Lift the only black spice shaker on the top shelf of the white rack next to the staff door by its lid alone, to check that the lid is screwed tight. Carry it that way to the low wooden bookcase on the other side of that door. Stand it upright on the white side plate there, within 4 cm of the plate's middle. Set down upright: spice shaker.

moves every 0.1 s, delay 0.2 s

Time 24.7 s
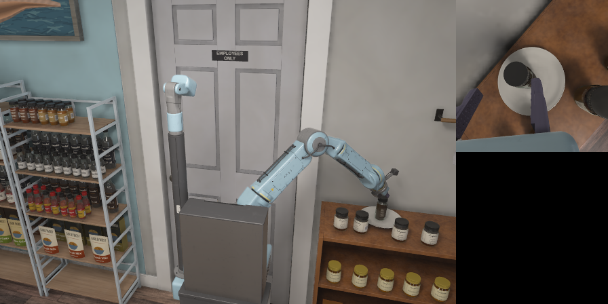C523 R676704605559569541557500418072e576623571

R488482492
R492487494
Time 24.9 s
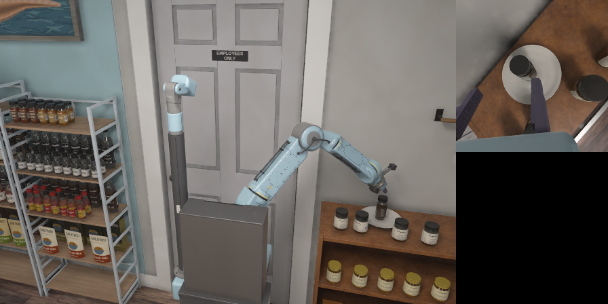C523 R671697602559569541557500418072e571618569

R496494497
hold
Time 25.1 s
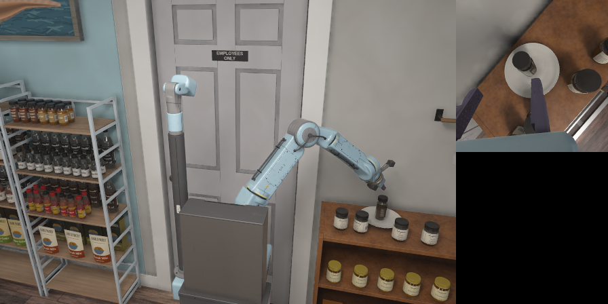C523 R669693600559569541557500418072e569616568

hold
hold
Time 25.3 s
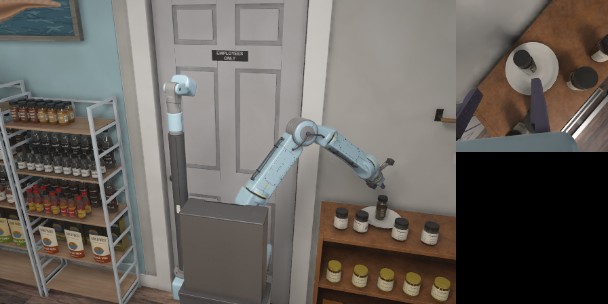C523 R668692599559569541557500418072e568615568

hold
hold
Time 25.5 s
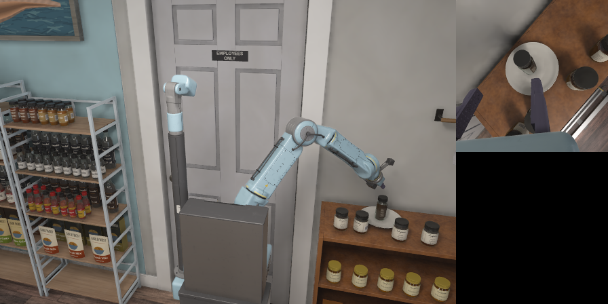C523 R668692600559569541557500418072e568616568

hold
hold
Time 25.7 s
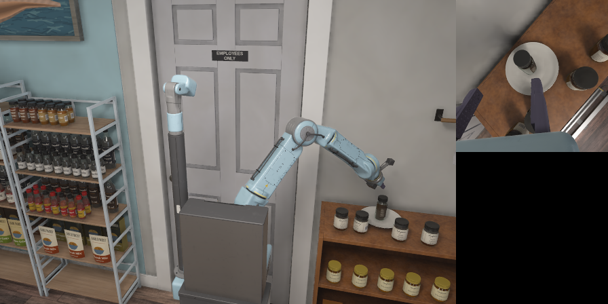C523 R668692600559569541557500418072e568616568

hold
hold
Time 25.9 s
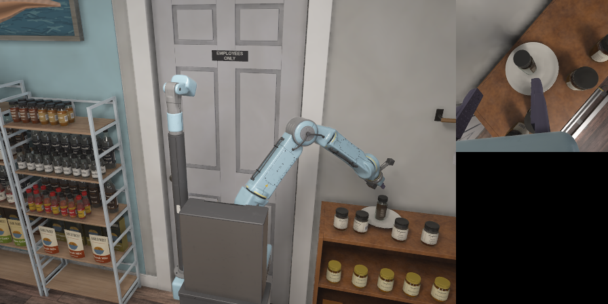C523 R668692600559569541557500418072e568616568

hold
hold
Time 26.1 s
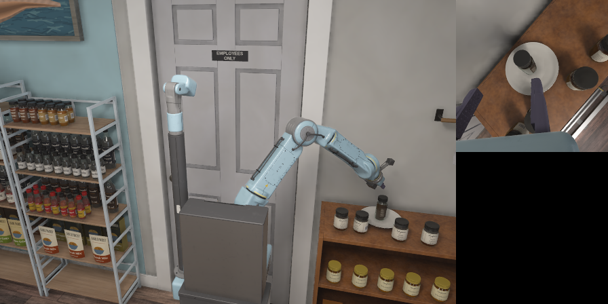C523 R668692600559569541557500418072e568616568

done
